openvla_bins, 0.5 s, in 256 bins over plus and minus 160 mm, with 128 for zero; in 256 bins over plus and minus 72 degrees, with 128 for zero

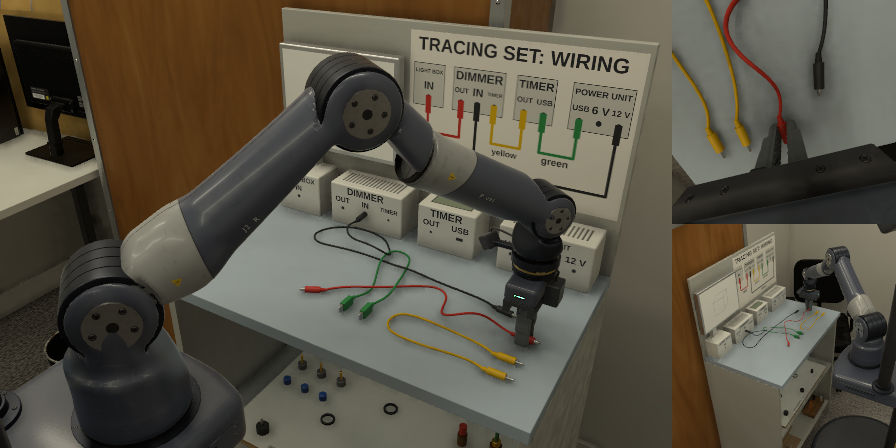R 296 174 1011, 3 87 48, 55 -42 72, 11. Base. Camera 663, -3 -88 -48

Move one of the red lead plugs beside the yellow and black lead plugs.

128 131 130 128 128 128 60 128 128 128
